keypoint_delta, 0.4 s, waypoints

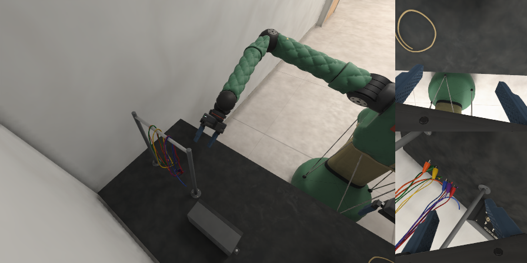R -10 678 472, -52 61 -60, 73 68 7, 70. L 549 666 118, 0 100 0, -65 0 76, 110. Base. Camera 849, -4 79 62, 100 5 0

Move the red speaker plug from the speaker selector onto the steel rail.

R542486554495498501505506503 L500500500 B500500500
